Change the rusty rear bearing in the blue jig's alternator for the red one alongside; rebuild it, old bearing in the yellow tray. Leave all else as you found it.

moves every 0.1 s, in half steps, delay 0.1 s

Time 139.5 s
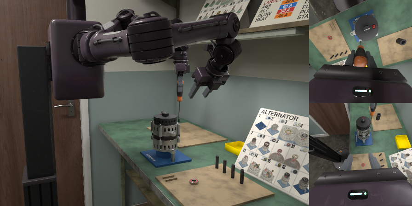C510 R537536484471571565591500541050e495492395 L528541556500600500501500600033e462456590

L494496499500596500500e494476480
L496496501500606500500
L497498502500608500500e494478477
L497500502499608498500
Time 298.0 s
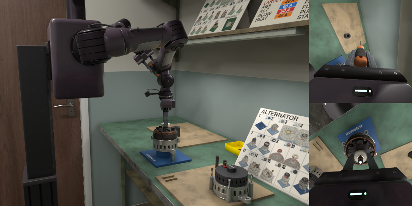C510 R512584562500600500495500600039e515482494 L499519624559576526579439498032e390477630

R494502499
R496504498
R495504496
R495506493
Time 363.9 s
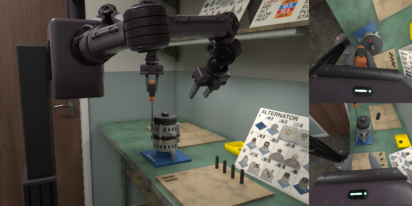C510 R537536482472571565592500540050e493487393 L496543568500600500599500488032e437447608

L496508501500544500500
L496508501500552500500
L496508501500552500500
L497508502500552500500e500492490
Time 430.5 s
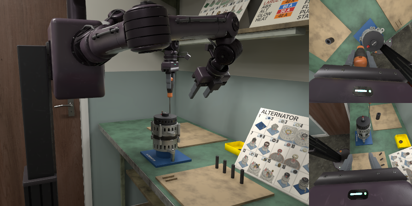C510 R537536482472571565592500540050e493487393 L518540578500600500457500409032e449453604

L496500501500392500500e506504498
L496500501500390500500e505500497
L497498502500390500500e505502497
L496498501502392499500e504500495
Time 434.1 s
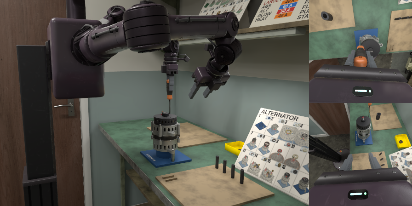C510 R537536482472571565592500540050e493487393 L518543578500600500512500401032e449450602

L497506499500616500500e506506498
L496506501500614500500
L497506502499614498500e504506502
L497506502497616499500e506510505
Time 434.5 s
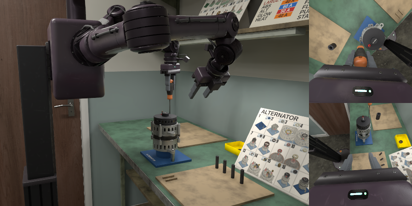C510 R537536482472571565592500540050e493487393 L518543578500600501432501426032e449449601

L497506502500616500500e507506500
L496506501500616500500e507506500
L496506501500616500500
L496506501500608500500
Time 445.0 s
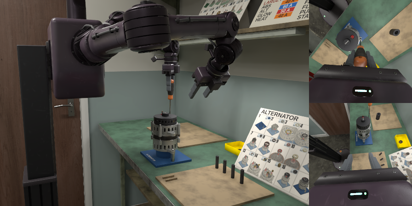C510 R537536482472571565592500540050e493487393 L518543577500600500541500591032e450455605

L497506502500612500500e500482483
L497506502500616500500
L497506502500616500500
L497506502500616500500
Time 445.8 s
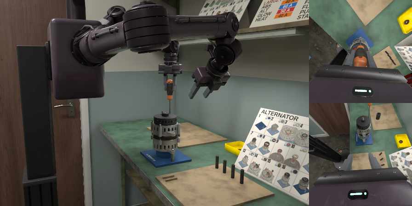C510 R537536482472571565592500540050e493487393 L518543577500600500589501454032e449449601

L498506501499616498500e506506501
L498506501499616498500e507510503
L498506501499614498500e506506501
L498506501499614498500e504506502
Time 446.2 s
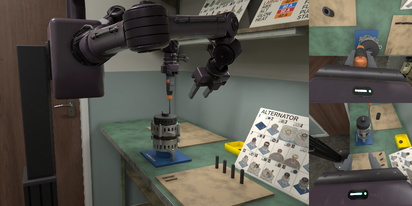C510 R537536482472571565592500540050e493487393 L518543578500600501522501403032e449450601

L497506499499616498500
L498506501499616498500e504506502
L497506499500616500500e506510505
L498506501498616501500e506506501
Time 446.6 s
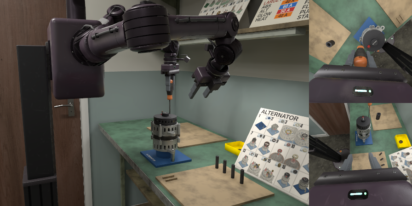C510 R537536482472571565592500540050e493487393 L518543578500600501450501414032e449449601

L497506502498616501500e503506501
L496506501497616499500
L496506501499616498500
L497506499500608500500
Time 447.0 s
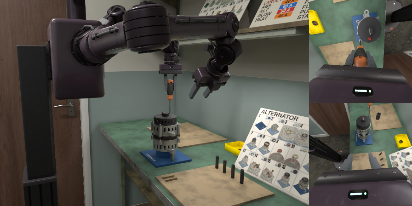C510 R537536482472571565592500540050e493487393 L518543578500600500400500494032e449449601

L497506499500568500500
hold
hold
hold
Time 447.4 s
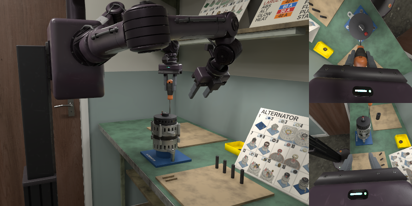C510 R537536482472571565592500540050e493487393 L518543577500600501410500543032e448446598

L496496501497496499500
L496488501497488499500
L496484501500474500500
L496486501500460500500
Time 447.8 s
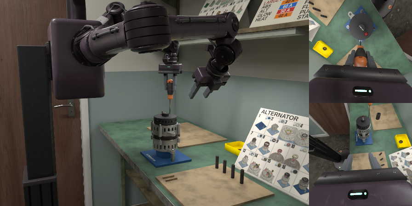C510 R537536482472571565592500540050e493487393 L518542578500600500408500539032e448446598

L494492499500432500500
L496496501500406500500
L498498504499394498500
L498500504499392498500
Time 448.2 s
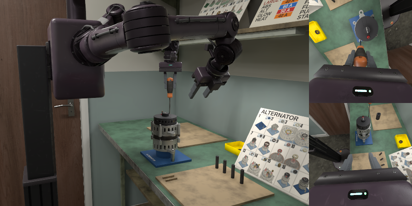C510 R537536482472571565592500540050e493487393 L518540577500600500400500490032e448448601

L497500502500392500500
L497498499500392500500
L496498498500390500500e507506500
L496498501500392500500
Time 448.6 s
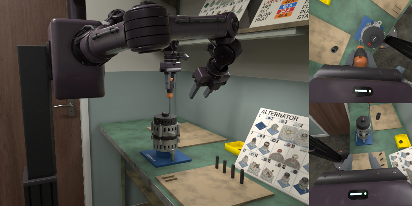C510 R537536482472571565592500540050e493487393 L518540578500600500440500420032e449454605

L496498501502392499500e504498495
L495500503500390500500e504500495
L497498502500390500500e504498495
L496498501500392500500e506504498
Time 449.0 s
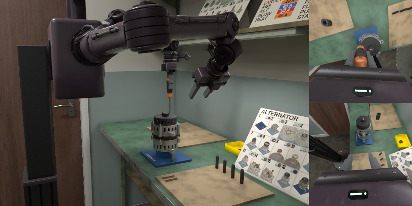C510 R537536482472571565592500540050e493487393 L518540578500600500518500402032e449454605

L496498501502392499500e504500495
L496500501500390500500e505504497
L497498499499392498500e504498495
L496498501500392500500
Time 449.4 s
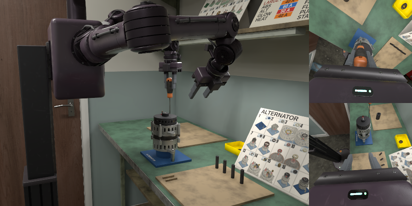C510 R537536482472571565592500540050e493487393 L518540578500600500585500447032e449454605

L496498501500392500500e507500495
L497500502500390500500e505500497
L497498502500390500500e504498495
L496498501500392500500e505504497
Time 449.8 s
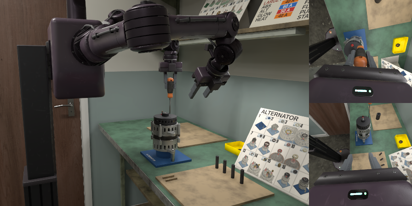C510 R537536482472571565592500540050e493487393 L518540577500600500596500526032e449454605

L497498499500392500500e504500495
L497500502499398498500e505502497
L497498502499438498500
L496498501500478500500
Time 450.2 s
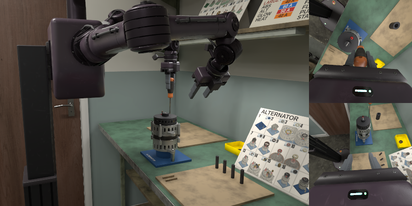C510 R537536482472571565592500540050e493487393 L518540578500600500548500588032e449453605

hold
hold
L496506501
L496512501
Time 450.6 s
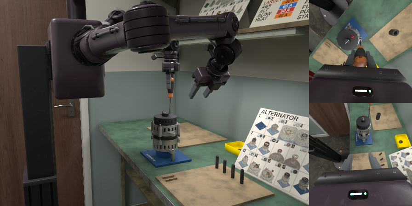C510 R537536482472571565592500540050e493487393 L518540577500600500539500592032e449454605

L496512501
L496512501500506500500
L496508501500548500500
L496506501500592500500
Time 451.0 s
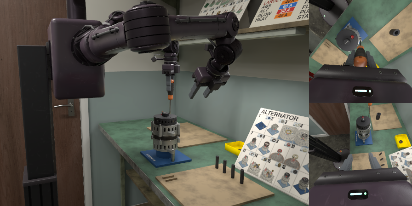C510 R537536482472571565592500540050e493487393 L518543577500600500541500591032e450455605

L496506501500610500500e500480483
L497506502500614500500
L497506502500616500500
L497506502500616500500e503496491
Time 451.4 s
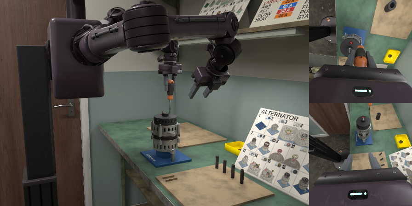C510 R537536482472571565592500540050e493487393 L518543577500600500592500539032e449451603

L497506502500616500500e507506500
L497506502500616500500
L497506502500616500500e506504498
L497506502502616499500e506510501
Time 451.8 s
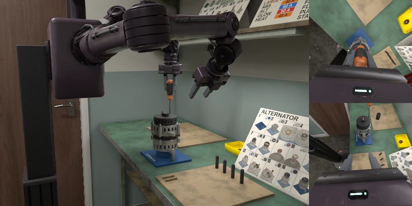C510 R537536482472571565592500540050e493486393 L518543578500600500589500454032e449449601

L497506502499614498500
L497506502499614498500e506506501
L498506501500616500500
L498506501500616500500e507506500
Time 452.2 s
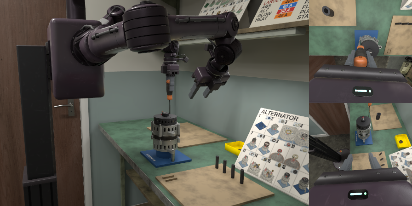C510 R537536482472571565592500540050e493487393 L518543578500600500523500403032e449450601

L497506499499616498500e505512507
L497506499499616498500e502506503
L497506502499616498500e504506502
L497506502499616498500e506506501
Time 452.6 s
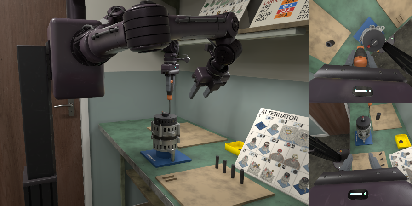C510 R537536482472571565592500540050e493487393 L518543578500600501441500419032e449450601

L498506501500616500500e504506499
L497506499500616500500
L497506499500616500500
L496506501500608500500
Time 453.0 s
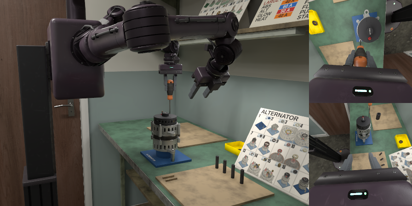C510 R537536482472571565592500540050e493487393 L518543578500600501402500483032e449449601

L496506501500568500500
hold
hold
hold
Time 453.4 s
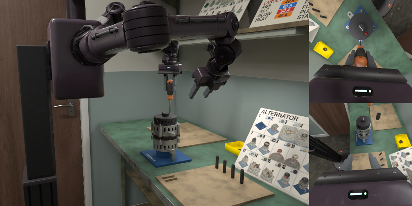C510 R537536482472571565592500540050e493487393 L518543577500600501410500543032e448446598

L497496502498496501500
L496488501498488501500
L496484501500474500500
L496486501499460498500
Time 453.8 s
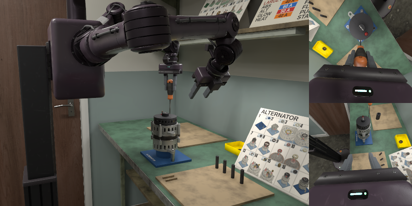C510 R537536482472571565592500540050e493487393 L518542578500600500408500539032e448446598

L496492501499432498500
L496496501500406500500
L497498502500394500500
L498500501500392500500
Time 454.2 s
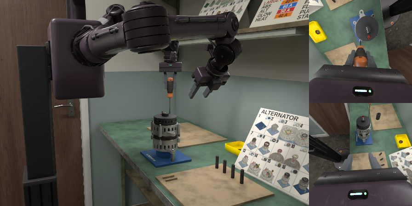C510 R537536482472571565592500540050e493487393 L518540578500600500400500490032e448449601

L498500501500392500500e511520509
L496498501500390500500
L496496501502390499500e505510504
L496500501502392499500e504504499
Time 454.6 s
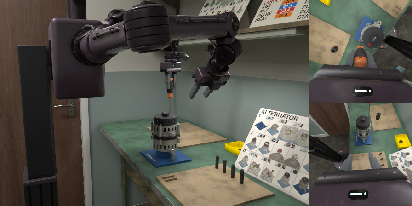C510 R537536482472571565592500540050e493487393 L518540578500600500440500420032e449453604

L496498501500392500500e505500497
L496498501499392498500e503502498
L497498502499392498500e502500496
L497500502500390500500e505502497
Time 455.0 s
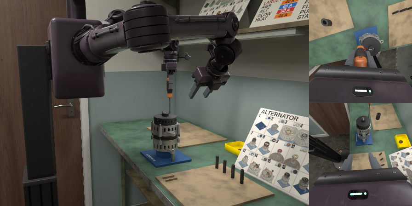C510 R537536482472571565592500540050e493487393 L518540578500600500508500400032e449454605

L496498501500390500500e507502495
L496498501500392500500e507502495
L496498501500392500500e505500497
L496500501500390500500e506504498
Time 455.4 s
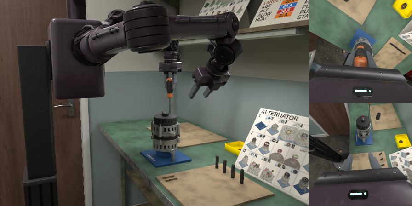C510 R537536482472571565592500540050e493487393 L518540578500600500579500438032e449454605

L496500501500392500500e505502497
L497498502500392500500e505502497
L498498501500390500500e504500495
L497498499500390500500e505502497
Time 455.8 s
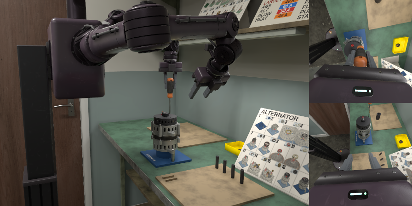C510 R537536482472571565592500540050e493487393 L518540578500600500597500526032e449454605

L496498501500392500500e505500497
L496498501500400500500e503500498
L496498501500438500500
L496498501500478500500
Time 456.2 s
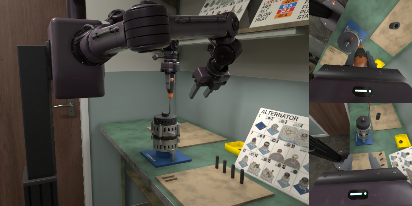C510 R537536482472571565592500540050e493487393 L518540578500600500548500588032e449453605

hold
hold
L498506501499500498500
L498512501
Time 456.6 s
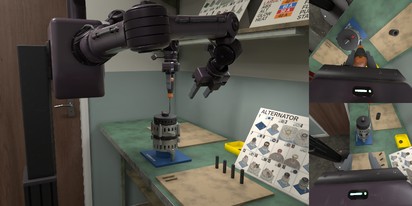C510 R537536482472571565592500540050e493487393 L518540578500600500539500592032e450454605

L496514501
L496512501500506500500
L496508501500538500500
L496506501500572500500e504488485
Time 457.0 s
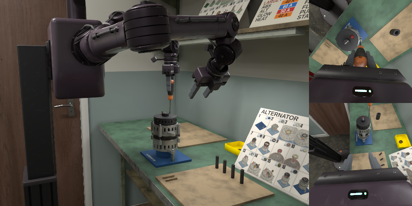C510 R537536482472571565592500540050e493487393 L518543577500600500541500591032e450455605

L496506501500588500500
L497506502500590500500
L497506502500592500500
L497506502500586500500
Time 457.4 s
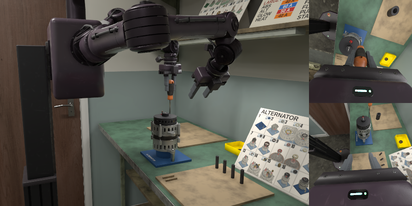C510 R537536482472571565592500540050e493487393 L518543577500600500585500553032e449452603

L497506502502554499500e505502497
hold
hold
hold
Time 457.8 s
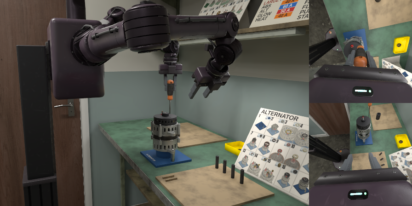C510 R537536482472571565592500540050e493487393 L518543577500600500599500515032e449451602

L497506502500522500500
L498506504500544500500
L497506502502552499500
L497506502502554499500e506506501
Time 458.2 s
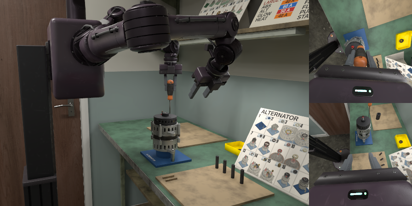C510 R537536482472571565592500540050e493487393 L518543578500600500600500504032e449450602

L497506502502554499500
L498506504500552500500
L497506502501552497500e504508502
L497506502501552497500
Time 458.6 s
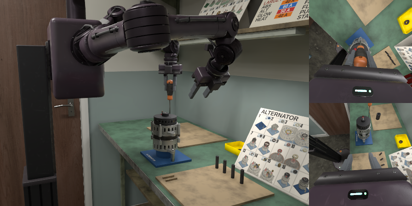C510 R537536482472571565592500540050e493487393 L518543578500600500594500465032e449450601

L497506502500554500500
L498506501500554500500
L498506501502552499500e507508503
L497506502501552497500
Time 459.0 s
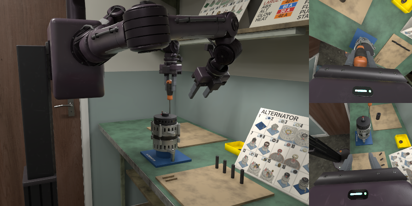C510 R537536482472571565592500540050e493487393 L518543578499600500569500428032e449449601

L497506502499552498500
L497506502499552498500e504506502
L497506502500554500500e506514505
L497506502500554500500
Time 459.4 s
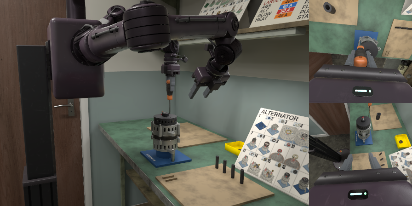C510 R537536482472571565592500540050e493486393 L518543578500600500537500407032e449450601

L497506502500552500500
L496506501502552499500e505502497
L496506501502554499500
L497506502499554498500e504504499
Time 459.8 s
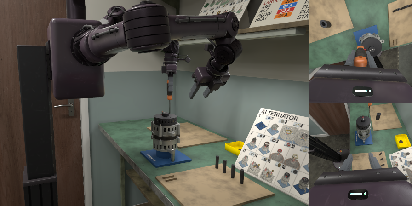C510 R537536482472571565592500540050e493487393 L518543578500600500504500400032e449450601

L497506502500554500500
L497506502500554500500e506504498
L497506502500554500500e508510504
L497506502500552500500
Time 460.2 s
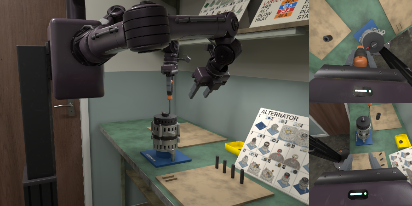C510 R537536482472571565592500540050e493487393 L518543578500600500461500408032e449450601

L497506502500540500500
L496506501501528497500
L496506501502522499500
L498498501500496500500
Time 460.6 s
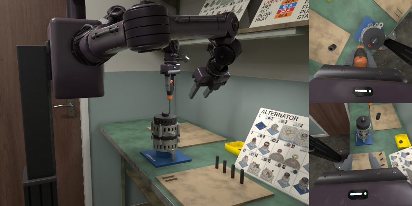C510 R537536482472571565592500540050e493486393 L518543578500600500437500423032e449449601

hold
hold
hold
hold
